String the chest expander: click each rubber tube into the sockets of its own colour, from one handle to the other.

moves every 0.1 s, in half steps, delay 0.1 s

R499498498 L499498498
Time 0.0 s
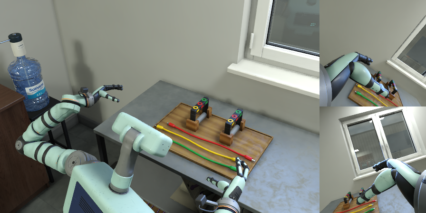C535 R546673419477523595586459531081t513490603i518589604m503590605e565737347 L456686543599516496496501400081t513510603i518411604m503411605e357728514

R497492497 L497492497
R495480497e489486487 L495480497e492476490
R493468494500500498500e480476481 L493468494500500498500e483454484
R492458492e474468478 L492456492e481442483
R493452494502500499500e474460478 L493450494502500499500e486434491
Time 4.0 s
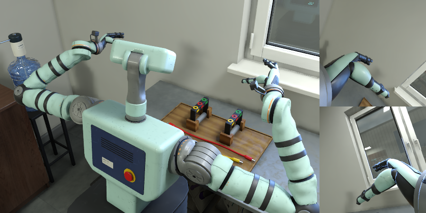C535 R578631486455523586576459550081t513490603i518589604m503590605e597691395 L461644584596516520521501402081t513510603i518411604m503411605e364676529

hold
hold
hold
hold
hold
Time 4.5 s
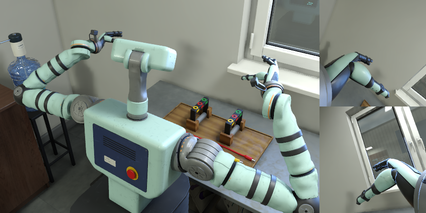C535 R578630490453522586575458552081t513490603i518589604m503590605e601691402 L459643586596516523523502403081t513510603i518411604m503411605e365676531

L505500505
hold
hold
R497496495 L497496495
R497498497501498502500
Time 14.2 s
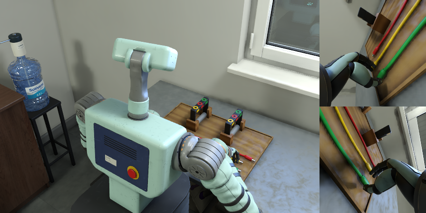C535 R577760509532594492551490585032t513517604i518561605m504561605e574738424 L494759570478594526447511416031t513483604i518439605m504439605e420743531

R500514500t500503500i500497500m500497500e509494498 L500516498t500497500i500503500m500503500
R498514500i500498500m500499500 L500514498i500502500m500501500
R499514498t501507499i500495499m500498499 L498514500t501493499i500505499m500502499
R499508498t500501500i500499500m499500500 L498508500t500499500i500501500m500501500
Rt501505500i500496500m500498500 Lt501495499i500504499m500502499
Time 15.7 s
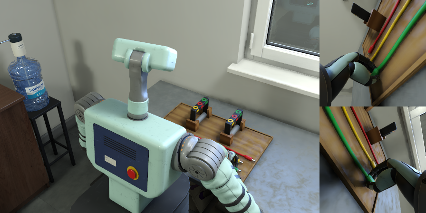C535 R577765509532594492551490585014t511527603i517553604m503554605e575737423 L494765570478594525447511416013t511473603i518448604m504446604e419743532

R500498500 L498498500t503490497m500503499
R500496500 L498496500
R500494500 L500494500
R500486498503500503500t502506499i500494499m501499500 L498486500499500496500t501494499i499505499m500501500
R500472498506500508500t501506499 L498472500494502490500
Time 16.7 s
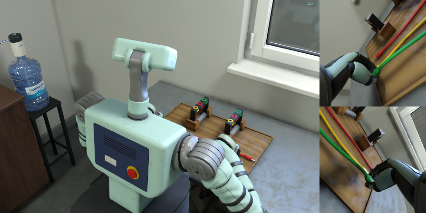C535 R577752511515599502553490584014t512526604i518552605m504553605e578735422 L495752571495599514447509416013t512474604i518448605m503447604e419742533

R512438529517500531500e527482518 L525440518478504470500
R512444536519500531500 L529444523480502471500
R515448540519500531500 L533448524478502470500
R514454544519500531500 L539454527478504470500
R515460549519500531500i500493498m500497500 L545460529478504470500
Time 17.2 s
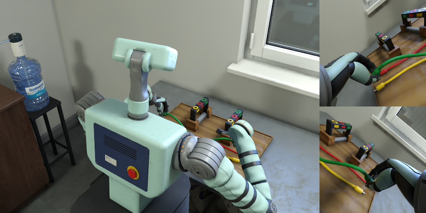C535 R580736521485597520556492583014t512526604i518552605m504553605e584731428 L504736577523597492447506416013t512474604i518448605m503447605e426740540

R516464553519500531500t501510497i500492497 L546464531478502470500t501490497i500506498
R517468557519500531500t502511496i500491497m500496499 L550468534480502471500t501489497i500507498m500503499
R518472562519500531500t502513496 L553474535480502471500t501488496i499508498
R518478564519500531500e486508550 L557480536479502468500i499508498e552496508
R518484566519500531500e481510555 L559484536479502468500t501488496m500504499e556496505
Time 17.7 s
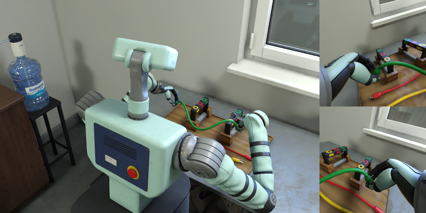C535 R584727537457583536557495582013t511526604i518551605m503552605e585730438 L519727585547583471445502417013t512473604i518448605m503447605e437737546

R519490570520502529500 L563490539480502471500e556492505
R520494572520502529500 L565494540480502471500e556486505
R520498574519500531500 L567498540481502469500e558484505
R520504574519502531500 L569504541480502471500
R519510576518502529500 L569510539480502471500e549472518
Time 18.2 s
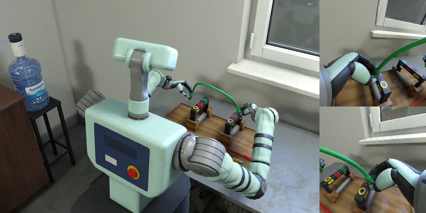C535 R590723558434558548558498582013t511527604i518551605m503552605e581730455 L538724596567558453442501418012t511473604i517448605m503447605e452734548

R517512570516502526500 L563512537482500473500e540468522
R512512556513502522500 L550512532486500480500e536468521
R506508536509502514500 L533508518491500486500e525476514
R501502515 L513504505
hold
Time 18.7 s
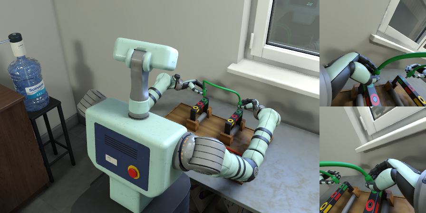C535 R594726575424534555558500581013t511527604i518551605m503552605e577726470 L554726605575534444440500420012t511473604i517448605m503447605e462726553

Rt502509498i499494499m500498499 Lt501492498i500506498m501503499
hold
Ri499494498
R498498500
R496498499
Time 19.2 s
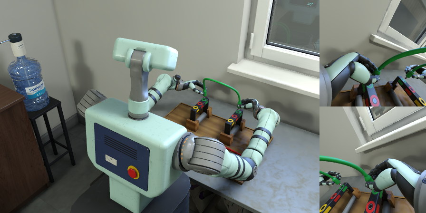C535 R594726576424534555559500581013t511526604i518551606m503553605e576726470 L554726605576534444441500419013t511474604i518449605m504447605e463726553

hold
hold
hold
hold
hold
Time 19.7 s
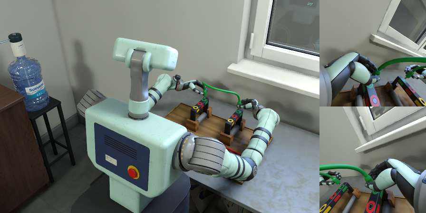C535 R594726576424534555559500581013t511526604i518551605m503552605e576726470 L554726605576534444441500419013t511474604i518449605m504447605e463726553

hold
hold
hold
hold
hold
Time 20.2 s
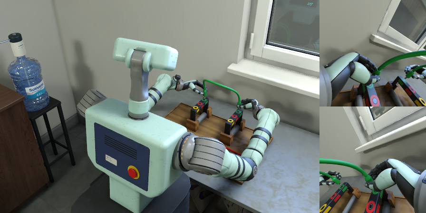C535 R594726576424534555559500581013t511526604i518551605m503552605e576726470 L554726605576534444441500419013t511474604i518449605m504447605e463726553

hold
Lt502491498
hold
hold
R498498500495500503500 L499498498497500505500
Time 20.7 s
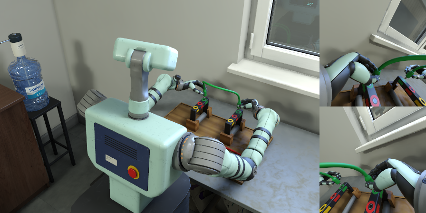C535 R594726576424534555559500581013t511526604i518551605m503552605e576726470 L554726605576534444441500419013t511474604i518449605m504447605e463726553

R498500500491500504500 L498500500493498511500
R500502498491500504500 L496500499493498511500
R500502498493500504500 L497500497494500509500
R498502500 L499502498
R498506500 L499506498
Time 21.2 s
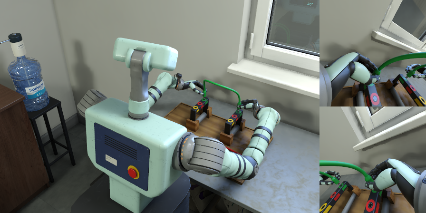C535 R594727576423535553559507581013t511526604i518551605m503552605e577725471 L554727605574537443442492419013t511474604i518449605m504447605e462725555

R499508498 L499508498
R499508498 L499508498
R499504498 L499504498
hold
Lt502490497
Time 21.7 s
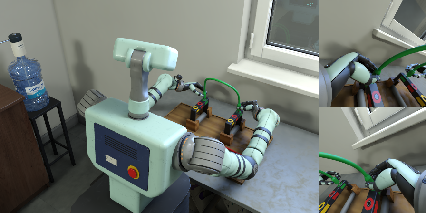C535 R594730576423535553559508581013t512526604i518551605m503552605e577725471 L554730605573537443442491419013t512474604i518449605m504447605e462725554

Rt502512496i499493498m500497499 Lt503489496m499504498
Rt502513496i499492498 Lt503488496i499507498
Ri499492497 Lt502487496
Ri500491497m500496499 Lt502488496i499508498
Lt501490497i500507498
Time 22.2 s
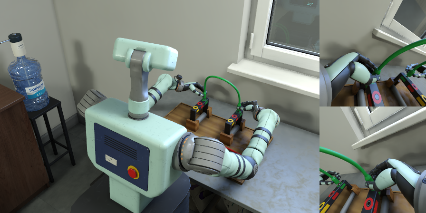C535 R594730576423535553559508581013t512527604i517552605m503552605e577725471 L554730605573537443442491419012t512473604i518448605m503447605e462725554

Lt501489496i500508497m501504498
Lt501488496
hold
Lt501490497i499506498m500503499
Lt501492498i499505499
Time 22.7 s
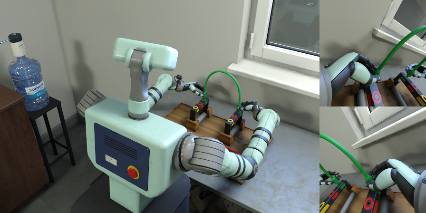C535 R594730576423535553559508581013t512527604i518551605m503552605e577725471 L554730605573537443442491419012t512473604i518449605m504448604e462725554

hold
Lt501490497i500506498
Lt501489497i500507498m500504499
Lt501487496i500508497
Lt501491497i499505498m500503499
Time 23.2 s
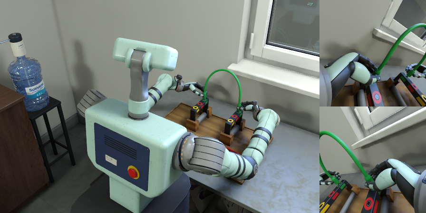C535 R594730576423535553559508581013t512527604i518551605m503552605e577725471 L554730605573537443442491419013t512473604i518448605m504448605e462725554

Rt501518494i499488496m501495498 Lt501488496i499508497m500504498
Rt503527487i498482492m501491496 Lt502481493i499512496m500507497
Rt503530485i498480491m500490495 L499498498t502479492i499514495
R499500498t504530485i499479490m500489495 L499500498
R499504498t504529486 L499502498t502479492i499514495m501507497
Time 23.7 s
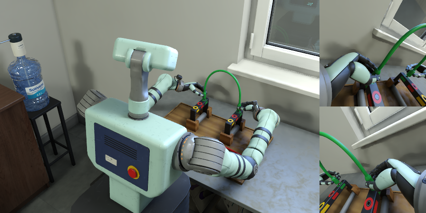C535 R594730576423535553559508581011t512528604i517551605m504552605e577725471 L554730605573537443442491419012t512473604i518449605m503448604e462725554

R498508500t503527488i496482492m500490496 L499508498t503476490i499516494m501509497
R498516500t503529486i497480491m500489496 L499516498t503473487i499518492m500510496
R498522500t503530485 L498524500t503471486i499519492
R498522500 L500524500i500520491
R496526501 L500526498t503472486
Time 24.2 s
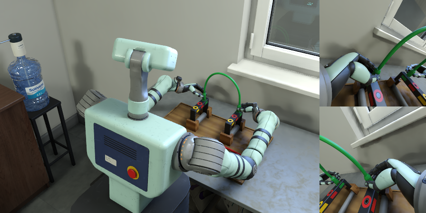C535 R594732576423534554559507580011t514528604i516551605m503552605e576725471 L553732605574536443442492419011t513472604i516449605m503448605e463725554

R496526501 L500528498t503472486
Rt501528486
R495512503 L500512498
R493502503 L500502498
R493492503 L500492498
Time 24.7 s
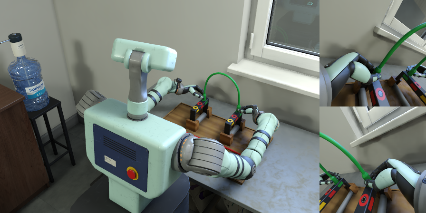C535 R595734575423534554559506580009t517529604i513550605m503551605e576725472 L553734605574536443442493419011t516472604i513449605m503449604e463725554

R493486503 L499486498
R494484501 L499484496
L497486495
R495488497
hold
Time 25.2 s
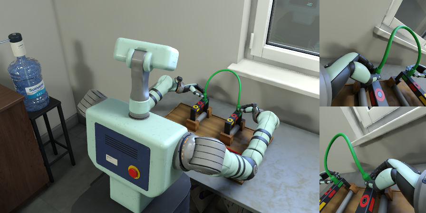C535 R594733576423535553559508580009t515529604i513550605m503550605e576726471 L554732606573537443442491419011t515472604i513449605m502449604e462726554

hold
hold
hold
Lt504471486i503519492
Rt504529486
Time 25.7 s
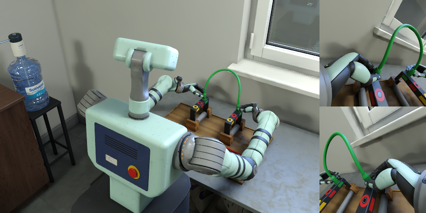C535 R594732576423535553559508580009t515529604i513550605m503550605e576725471 L554732605573537443442492419011t514472604i513449605m502448604e462725554

hold
hold
hold
hold
hold
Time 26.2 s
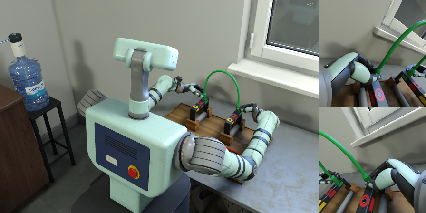C535 R594732576423535553559508580009t515529604i513550605m503550605e576725471 L554732605573537443442492419011t515472604i513449605m502448604e462725554

R496498499
R496502499t503523490i503484494m501493497
R496502499t501508498i502495499m500498499
Rt500499500i500501500m500501500
Rt499499500
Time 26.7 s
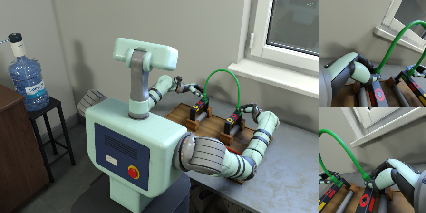C535 R594733576423535553559507580010t516528604i514551605m503551605e576725471 L554732605573537443442492419011t515472604i513448605m502448604e462725554

Rt499499499i499502499m500502500
Rt499498500i499502500m500503500
Rt499494500i499506500m500506500
Rt499494500i501505500
Rt498495500i502503500
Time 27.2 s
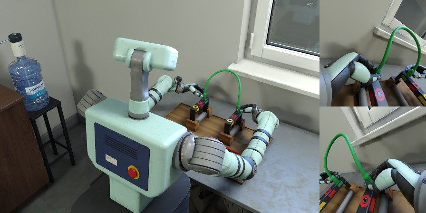C535 R594733576423535553559508581017t515524604i513554605m503554605e576726471 L554732605573537443442492419011t515472604i513448605m502448604e462725554

Rt499498500
Rt499500500i503500500 Lt505471485
Rm501500500
Ri502500500
hold
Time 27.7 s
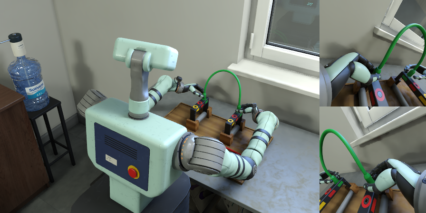C535 R594733576423535553559508581025t513520604i516557605m503558605e576725471 L554732605573537443442492419011t515472604i513448605m502448604e462725554

hold
hold
hold
R499494496
hold
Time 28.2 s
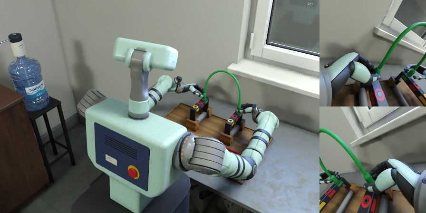C535 R594733576423535553559508581025t513520604i517557605m504558605e576726471 L554732605573537443442492419011t515472604i513448605m503448604e462725554

hold
hold
hold
hold
hold
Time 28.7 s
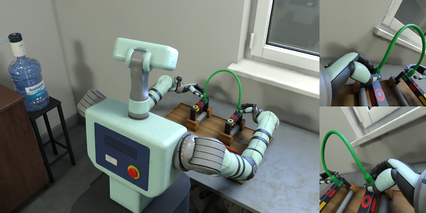C535 R594733576423535553559508581025t513520604i517557605m504558605e576726471 L554732605573537443442492419011t515472604i513448605m503448604e462725554

hold
R499490498
R499484496t500502500i501499500m500498500
Rt500504500i501497500m500496500
Rm500496500
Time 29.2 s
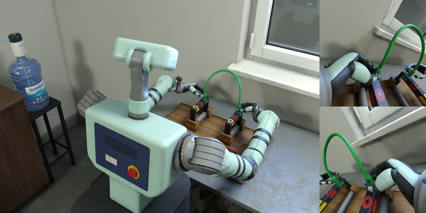C535 R594732576423535553559508581023t513521604i518557605m504557605e576725471 L554732605573537443442492419011t516472604i513448605m503448604e462725554

R500496498t500504500i500497500m500496500
Rt500503500i500497500m500496500
Rt499503500i500497500m500495500
Rt499503500i500497500m499500500
Rt499500500i500501500m500499500
Rt501505498i499498499m500498499 Lt506471485
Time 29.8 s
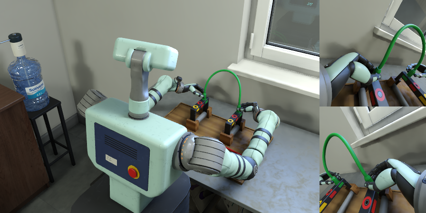C535 R595731576423535553559508581015t513525605i518553605m503553606e577725471 L554732605573537443442492419011t516472604i513448605m503448604e462725554

R497496497t501510497i499495498m500496498
Rt502513496i499492498m500495498
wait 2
Rt501511497m500495498
hold
Rt502515495i500490497m501494498
Rt503525489i500483493m501490496
R499498498t504531484i499479490m501488494
Rt504531484m500488494
R499498498t504532484i497479490m500487494
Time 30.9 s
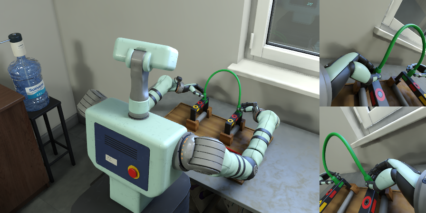C535 R594732576423535553559508581011t513528604i519551605m504551605e577725471 L554732605573537443442492419011t516472604i513448605m503449604e462725554

R499500498
R497504497t504532483
R497510497
R497518497
R497524497
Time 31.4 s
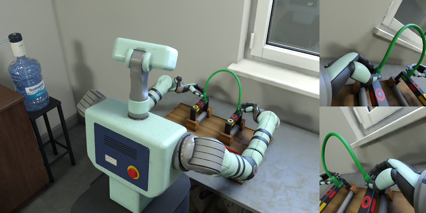C535 R595732576423534554559507580010t515528604i519551605m503551605e576725471 L553732605574537443442492419011t516472604i513448605m503448604e462725554

R496524499
R494518501
R492512500
R492500500
R494490501
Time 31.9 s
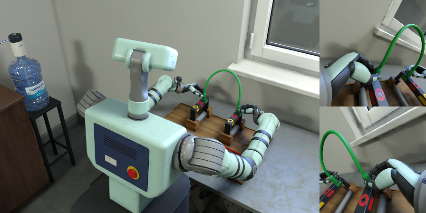C535 R595734575423534554559507580008t518530603i519551605m503550605e576725471 L554732605574537443442492419011t516472604i513448605m503448604e462725554

R494484501
R494482499
R495484497
hold
hold
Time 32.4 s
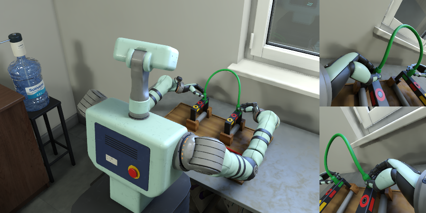C535 R594732575423535553559508580008t515530603i518550605m503550605e577726470 L554732605573537443442492419011t516472604i513448605m503449604e462725554

hold
Rt504530484
hold
hold
hold
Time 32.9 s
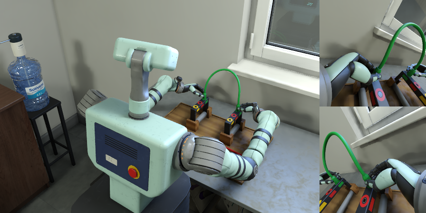C535 R594732575423535553559507580008t515529603i518550605m503550605e577725470 L554732605573537443442492419011t516472604i513448605m503449604e462725554

hold
hold
hold
hold
R499502498t505531483
R499506498t503524489i499485493m501491496
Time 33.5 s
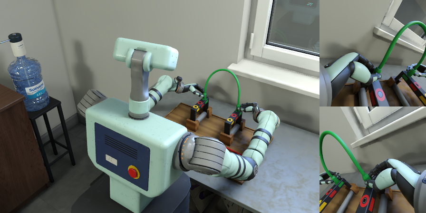C535 R594732575423535553559507580008t515529603i518550605m503550605e577725470 L554732605573537443442492419011t516472604i513448605m503449604e462725554

R497504497t501509497i499495498m500497499
Rt499499500i500501500m500501500
Rt499499500m500502500
Rt499498500i500501500m500502500
Rt500498500i500501500m500503500
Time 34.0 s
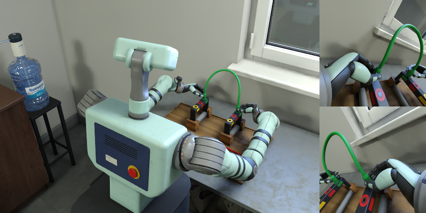C535 R595733575423535553559508580012t515528604i518553605m503551605e576726470 L554732605573537443442492419011t516472604i513448605m503449604e462725554

Rt499494500i500505500m500506500
Rt498493500i500507500m500506500
Rt498495500
R499496498i499502500
Ri499499500
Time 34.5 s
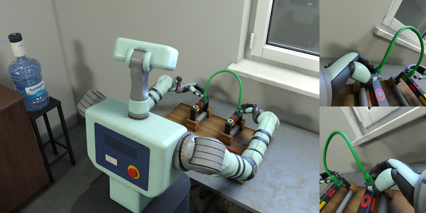C535 R594733575423535553559508581025t514521604i518559605m503558605e576726470 L554732605574537443442492419011t517472604i513448605m503449604e462725554

hold
Ri500499500
hold
hold
hold
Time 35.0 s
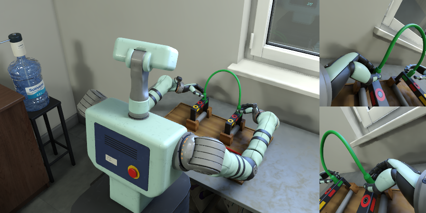C535 R594733576423535553559508581025t513520604i518558605m503558605e576726470 L554732605574537443442492419011t517472604i513448605m503449604e462725554

hold
R499490498
R499486498t499501500i500498500m501498500
Rt499503500i500496500m501496500
Rm500496500
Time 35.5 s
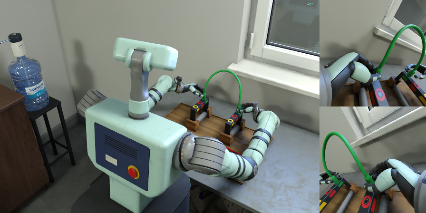C535 R594732576423535553559508581024t513521604i518557605m503557605e577725470 L554732605573537443442492419011t517472604i513448605m503449604e462725554

R499494498t500503501i500496500m500496500
Rt500502501i500496500m500496500
Rt500503500i500496500m500496500
Rt500504500i500501500m500495500
Rt500505500i500501500m500501500
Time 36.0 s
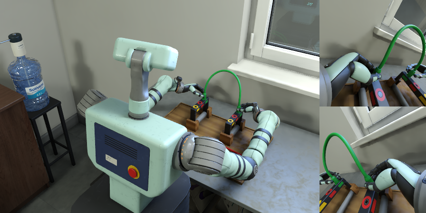C535 R595732576423535553559508580015t512525604i518553605m503552605e577725470 L554732606573537443442492419011t517472604i513448605m503449604e462725554

R497496497t500503499i500497499m500499499
Rt501508497i500493498m500497498
Rt501510497i500491498m500495498
Rt501510497m500495498
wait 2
Rt501513496i499491497m500495498
R497498495t503522491i499485494m501492497
Rt504528488i499482492m501490496
R499500498t504529486i499480491m501489495
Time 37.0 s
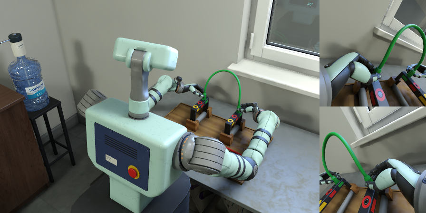C535 R594732575423535553559508580011t513528604i518551605m504551605e577725470 L554732605573537443442492419011t517472604i513448605m503449604e462725554

R499502498t503527487i498481491
R497504497t502523490i498484493m500492496
R497510497t503526488i502482492m500490496
R497516497t503529485i502480491m500489495
R497520497t502530484i501479490
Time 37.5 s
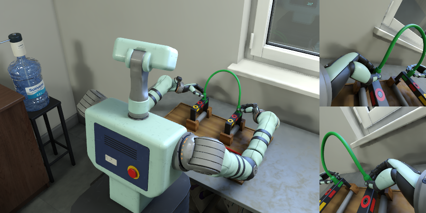C535 R595732575423534554559507580010t514528604i516550605m504551605e576725470 L553732605574537443442492419011t516472604i513448605m503449604e462725554

R496522499
R494518499t502530484
R494512501
R494500501
R494488501 Lt504471486
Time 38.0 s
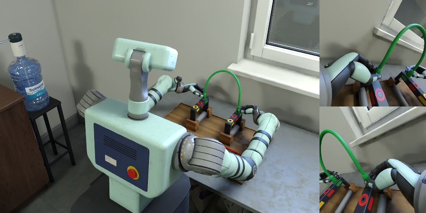C535 R595734575423534554559507580008t517529603i516550605m504550605e576726471 L553732605574537443442492419011t516472604i513448605m503448604e462725554

R494482501
R494480499
Rt503526487i501481492m500491496
Rt504529484i501480490m500490495
hold
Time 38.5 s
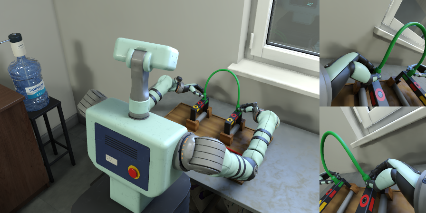C535 R594732575423535553559508580008t514530603i516550605m504550605e577726470 L554732605573537443442492419011t516472604i513449605m503449604e462725554

hold
hold
R499500498 L499502498
R499506498t503523490i499485493m500492497 L499506498t503478491i503515495m501508497
R497506497t501508497i499495498m500497499 L497504497t501492498i501505499m500503499
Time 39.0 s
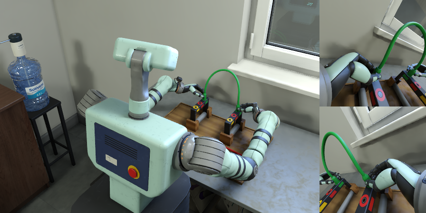C535 R595732575423535553559508580008t515530603i518549605m504550604e577725470 L554733605573537443442492419011t516472604i513449605m503449604e462725554

R494502499t500495501i500503501m500502501 Lt500501500i499500500m500499500
Rt500494501i500504501m500504501 Lt500501500i498499500
Rt500493502i500505501m500505501 Lt500501500i499498500m500498500
Rt500494501m500505500 Lt500502499i500498499m500497500
Rt500491501i500507500m500507500 Lt500505499i500495499m500494500
